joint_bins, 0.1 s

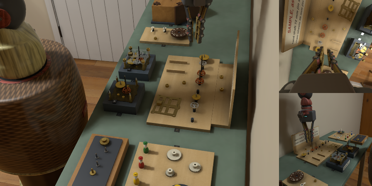R joints -17 16 29 91 0 45 97, 573 166 129, -2 -1 -100, -98 -18 2, 12. Torso joints 215. Camera 499 -851 744, -10 76 -64, 100 6 -8

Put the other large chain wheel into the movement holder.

127 132 128 124 127 126 133 23 128
